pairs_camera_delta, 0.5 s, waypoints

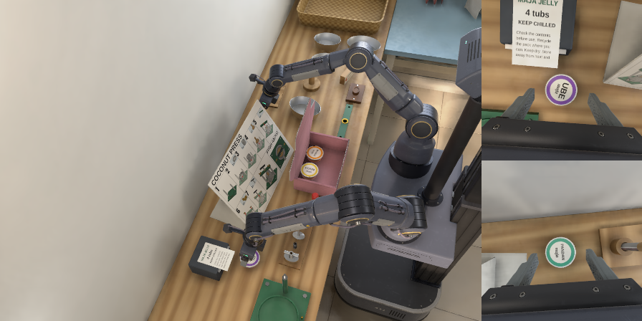R 87 -230 1829, -26 45 86, 34 -79 51, 80. L 27 314 1465, -9 51 85, 34 -79 51, 90. Base. Camera 1464, -10 -57 -81

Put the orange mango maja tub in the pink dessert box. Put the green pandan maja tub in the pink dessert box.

R: position x=-5 y=+6 z=+8 rotation rx=+0.1 ry=-0.2 rz=+0.2 | L: position x=+0 y=+0 z=+0 | base forward=+0 left=+0 turn_left=+0.0
